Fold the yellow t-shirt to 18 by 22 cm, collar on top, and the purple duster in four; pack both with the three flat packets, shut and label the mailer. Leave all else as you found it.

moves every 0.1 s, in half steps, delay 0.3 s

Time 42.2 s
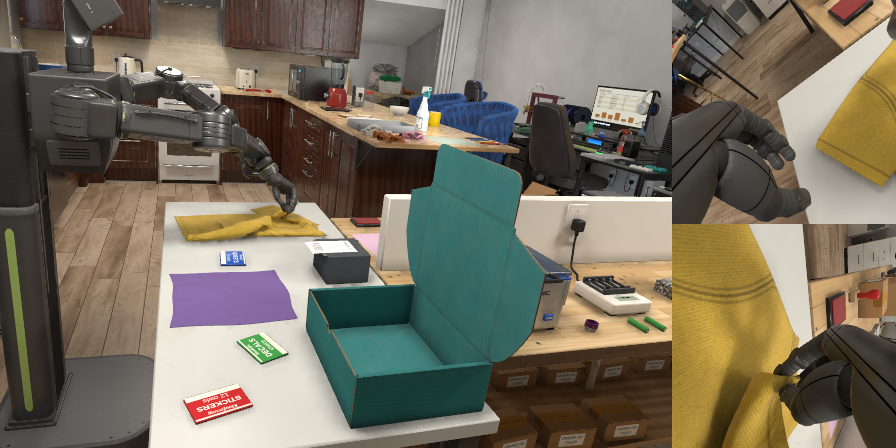C518 R469619631517582445582519554000t510548597i520549606m501551606r490542602l476544592e425553572 L436600672501600500411500455026t513480605i518442605m503441605r490441602l477439592e354535704

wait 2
R500492488504502501500 L491498496500506500500i500499500
R502484478508506500500e518496469 L483500493500512500500t500501500m500499500r500499500l500499500
R505474464514510499500e531494445 L474500487500522500500
R507464452519512497500e538478430 L466500484500530500500i500499500
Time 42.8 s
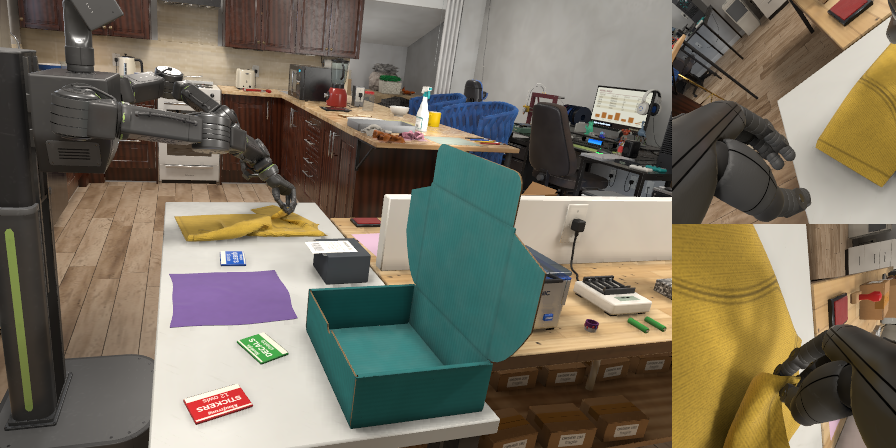C518 R469619631517582445582520554000t510548597i520549606m501551606r490542602l476544592e425554572 L436600672501600500411500455026t513480605i518442605m504441605r490441602l477439592e354535704

R508460447523514498500e539466424 L461502478500536500500r500499500
R506462444524516501500e534452427 L459502478500538500500t500501500i500499500m500499500r500499500l500499500
R506466446524516501500e528450436 L460504476500538500500
R507470450522516500500e521450441 L462504475500538500500t500501500i500499500r500499500l500499500
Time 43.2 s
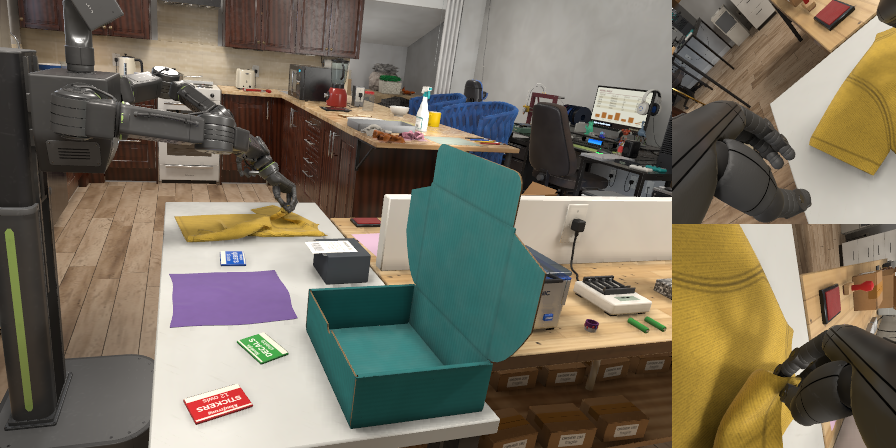C518 R470616627515585450584515552000t510548597i520549606m501551606r490542602l476544592e429552564 L432600671500600499407500464028t513481605i518441605m503440605r490440602l477438592e350535705

R507476454518514499500 L463504471500538500500
R508480457516510501500e510456457 L465504467500538500500t500501500i500499500m500499500r500499500l500499500
R505482460512508502500e507460465 L467506459500538500500
R505482464512508502500 L470506456500538500500t500501500i500499500r500499500l500499500
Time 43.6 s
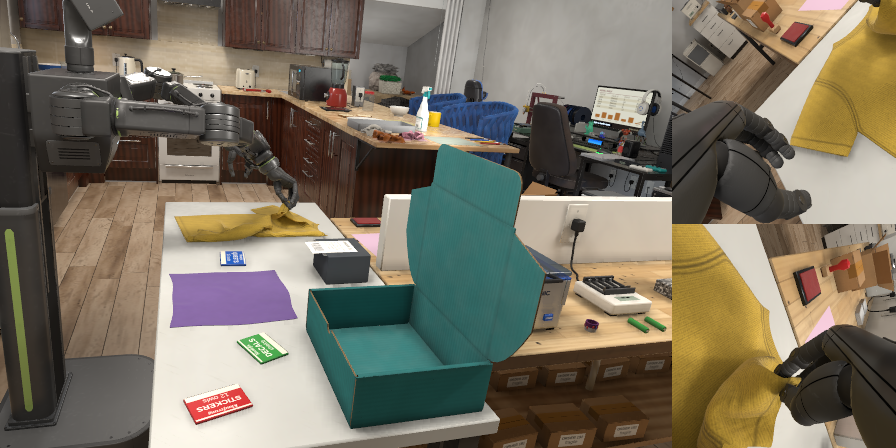C518 R471610619512591461588508546000t510548597i520549606m501551606r490542602l476544592e435544553 L426601667500600500401500485029t512482605i518440605m503439605r490439602l477438592e343536707

R504482466512508502500 L473504448500538500500
R506484467510508502500e504482466 L474506442500538500500t500501500m500499500l500499500
R506486469510508502500e504484470 L477506437500538502500
R504486470510508502500 L478508433500538502500t500501500i500499500r500499500l500499500
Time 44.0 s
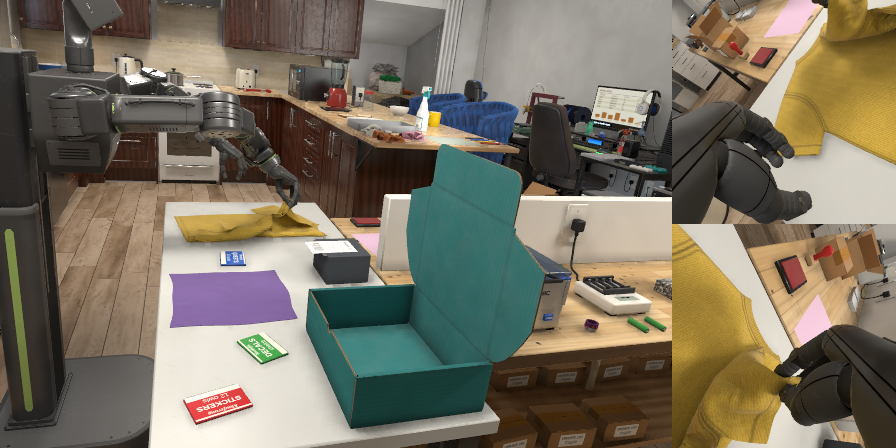C518 R472607613510594468591505542000t510548597i520549606m501551606r490542602l476544592e436538546 L421602661501600500400501507031t512482605i518439605m503439605r490438602l477437592e339538707

R503486472512508502500 L481508429500540500500
R503488472512508500500 L482508423500540500500t500501500
R506490471512508500500 L482508421500538500500
R506490469510506502500 L483510419500538500500t500501500m500499500r500499500l500499500e558488486
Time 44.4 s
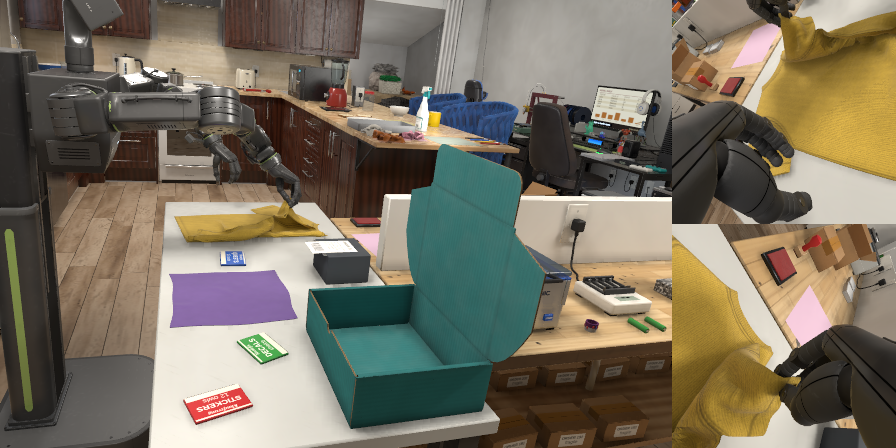C518 R473605607507596474593503538000t510548598i520549606m501551606r490542602l476544592e437534538 L416604651500600500405500531033t512483605i518438606m503438605r490437602l477436592e342537707

R506492467510506502500 L483510417500538500500
R506492467510508502500 L485510416500538500500i500499500m500499500
R509494463512508502500 L485512416500538500500
R509496461512508502500 L485512416498538500500
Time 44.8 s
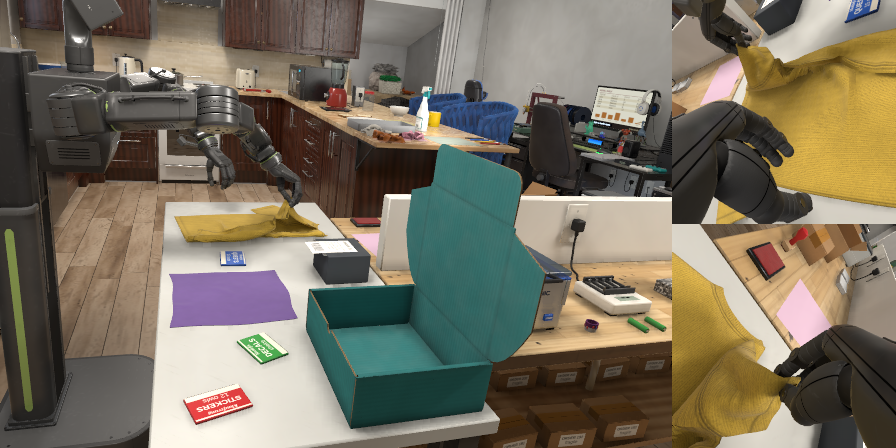C518 R474603603506598480594501534000t510548598i520549606m501551606r490542602l476544592e437534532 L414605638500600500414500551034t512484605i518437606m503437605r490437602l477435592e351536705

R512498456514508503500 L485514416498540500500
R513500452514510503500 L488514414498540500500
R514504448516512503500 L488516410500538500500e584496455
R515506444517512505500 L491518407500538500500
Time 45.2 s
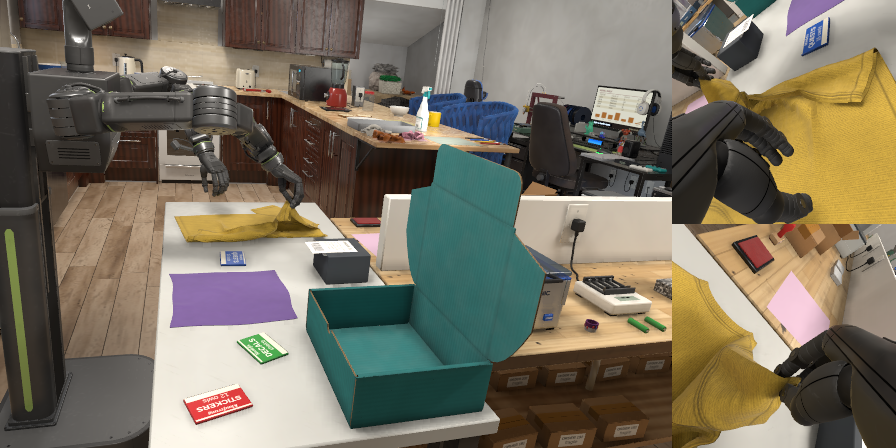C518 R476603598504599485595500530000t510548598i520549606m501551606r490542602l476544592e437534527 L412607626500600500425500566035t512484605i518436606m503437605r490436602l477435592e360535702

R516508438517512505500 L492520401500538500500
R518508434517512505500 L495522399500538500500
R516510436515512505500 L496522404498536500500
R515508442514510503500 L496520414498532500500
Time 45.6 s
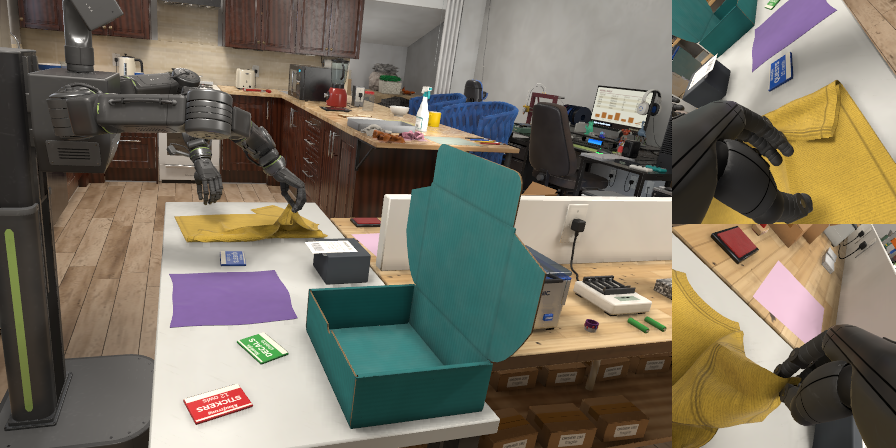C518 R478603591502600494597500525000t510548598i520549606m501551606r490542602l476544592e436535517 L410610612500600500441500581035t512484605i518436606m503437605r490436602l477435592e373535695

R513508454512508502500 L497516430498524500500
R509506465508506501500 L497510449500518500500
L498506469
R500500490 L497502485
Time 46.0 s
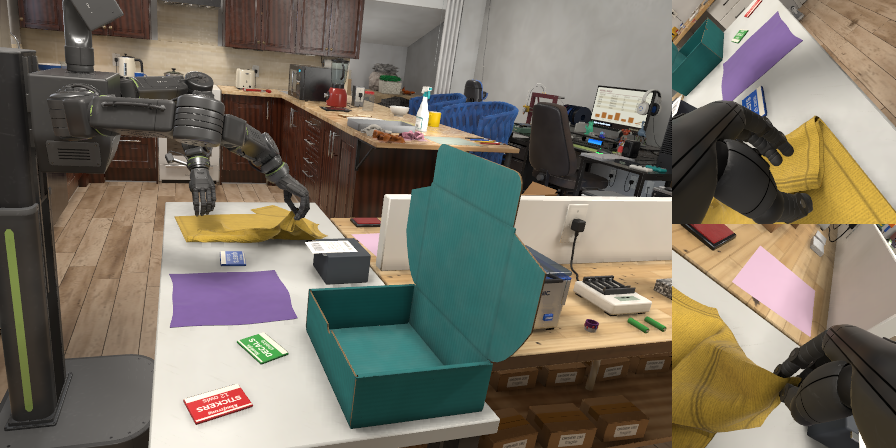C518 R481605580499600504598500518000t510548598i520549606m501551606r490542602l476544592e433538505 L410614595500600500461500592035t512484605i518436606m503437605r490436602l477435592e389537681

L497500495498502500500
hold
hold
hold
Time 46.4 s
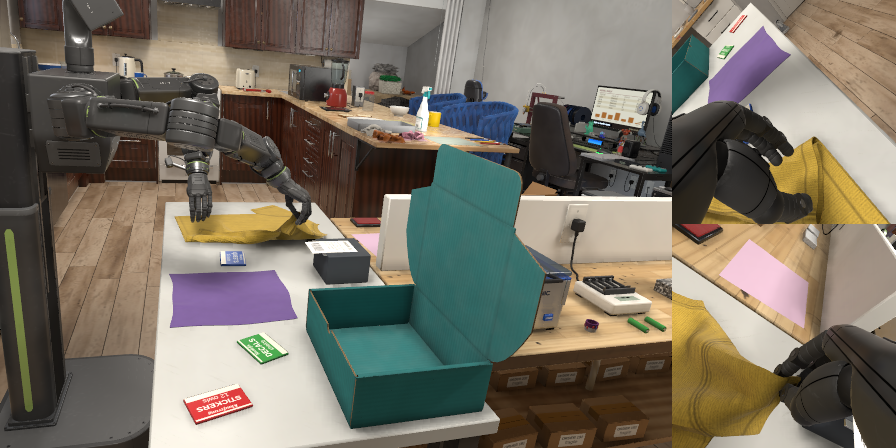C518 R482606576498600506599501516000t510548598i520549606m501551606r490542602l476544592e433538502 L410615590499600500467499594035t512484605i518436606m503437605r490436602l477435592e392537677

hold
hold
R497498504 L496500501
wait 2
L498500502
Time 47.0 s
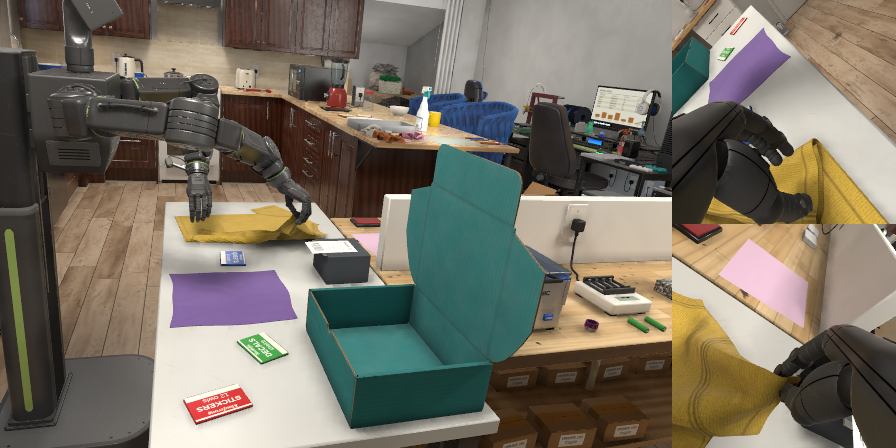C518 R482606576498600506599501516000t510548598i520549606m501551606r490542602l476544592e433538502 L410615589499600500467500594035t512484605i518436606m503437605r490436602l477435592e392537677

hold
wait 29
L500500508496504499500
L503500515490508498500
L505502525484512497500
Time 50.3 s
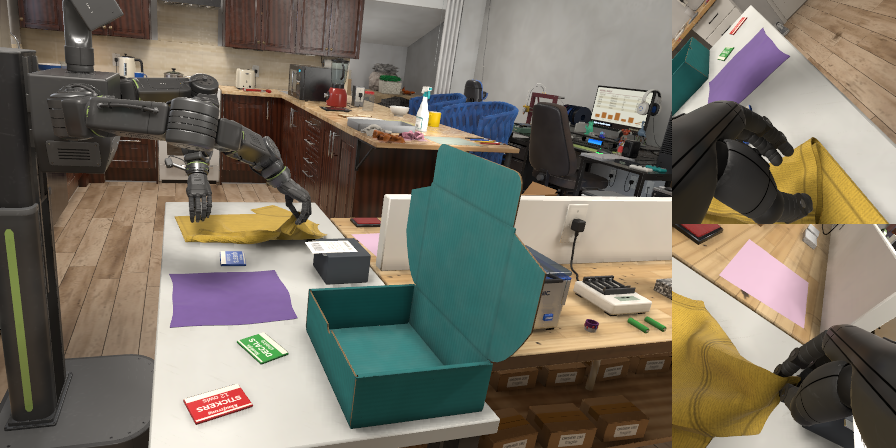C518 R482606576498600506599501516000t510548598i520549606m501551606r490542602l476544592e433538502 L410615590499600500467500594035t512484605i518436606m503437605r490436602l477435592e392538678

L507504530476516496500
L511506530472516495500
L516506532471516492500e517412450
L519508530473514491500e516438458
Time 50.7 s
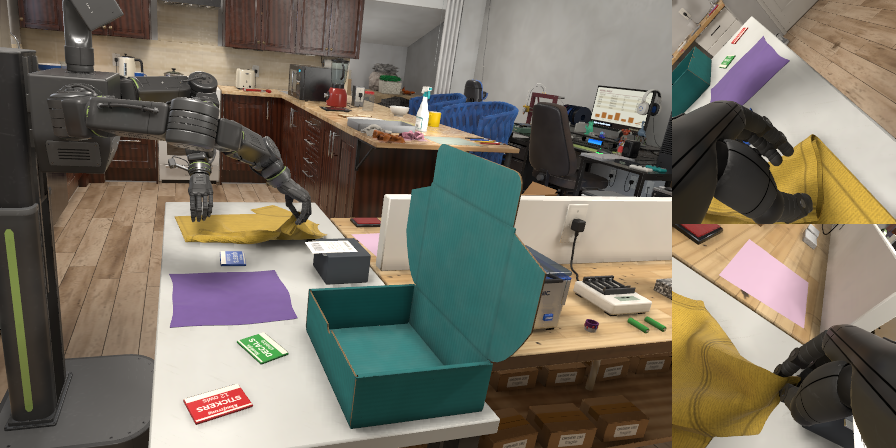C518 R482606577498600506599501516000t510548598i520549606m501551606r490542602l476544592e433538502 L411616593500600492473508596035t512484605i518436606m503437605r490436602l477435592e389535680

L511512527472518495500i500501500m500501500r500501500e510482481
L504516521472522497500e507518497
L503518517472522497500e502538513
L500520512474520495500e499548518
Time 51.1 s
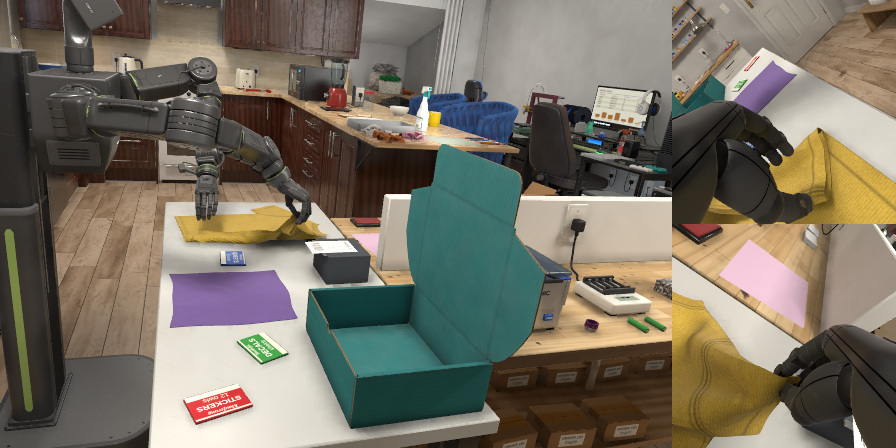C518 R482606576498600506599501516000t510548598i520549606m501551606r490542602l476544592e433538502 L414617596503597478481523596035t512484605i518436606m503437605r490436602l477435592e391525675

L499522508478516496500e496554520
L500528500484510497500e500558512
L499532494e500556508
L501526486e504542501
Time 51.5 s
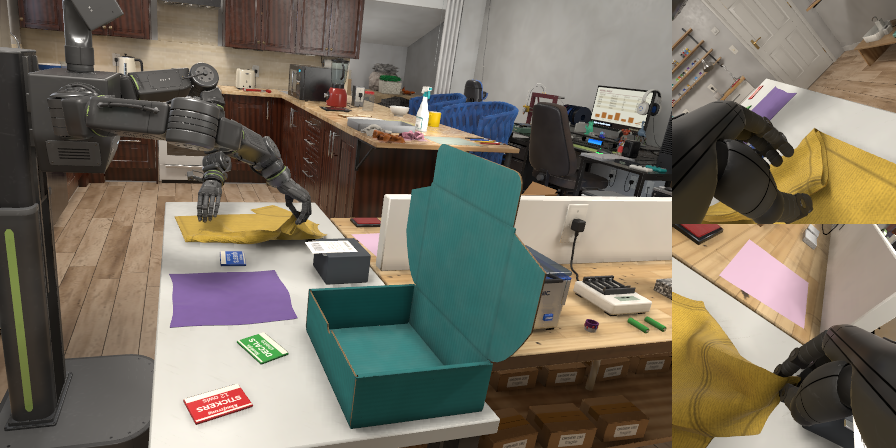C518 R482606577498600506599501516000t510548598i520549606m501551606r490542602l476544592e433538502 L414620598502593462493538592034t512484605i518437606m503437605r490437602l477435592e391529676

L502516480e505534497
L501506476e505526495
L499502473e505520495
L497498473e505512495
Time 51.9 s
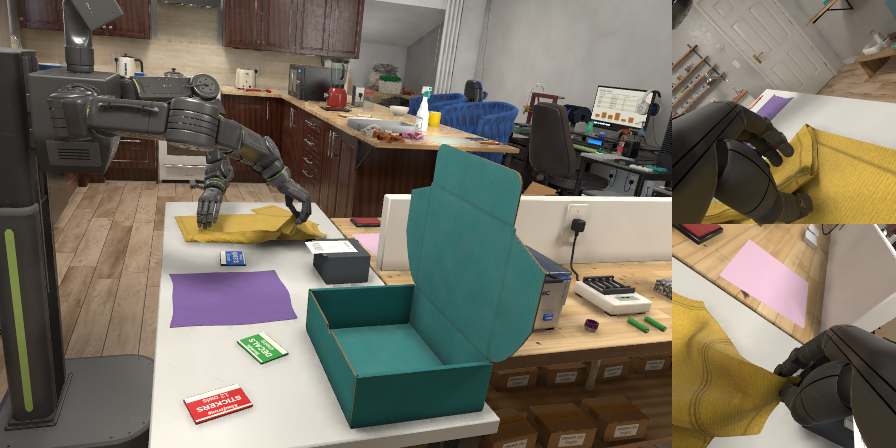C518 R482606577498600506599501516000t510548598i520549606m501551606r490542602l476544592e433538502 L415624597501590457496543590034t512484605i518437606m503437605r490437602l477435592e391539678

L498498477t501500500e505512495
L497498485
L497500493
hold
